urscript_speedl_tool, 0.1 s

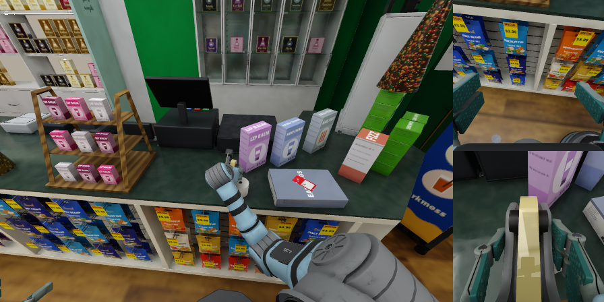R 23 484 532, 20 62 76, 97 1 -26, 57. L -504 524 153, 1 58 81, 100 -5 2, 120. Camera 596, 0 58 81, 100 0 0

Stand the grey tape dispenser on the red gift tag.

speedl(in_tool([0.047, 0.225, 0.069, -0.29, -0.01, 0.22]), a=5) # right
rq_move(150) # right
speedl(in_tool([0.000, 0.000, 0.000, 0.00, 0.00, 0.00]), a=5) # left
rq_move(0) # left
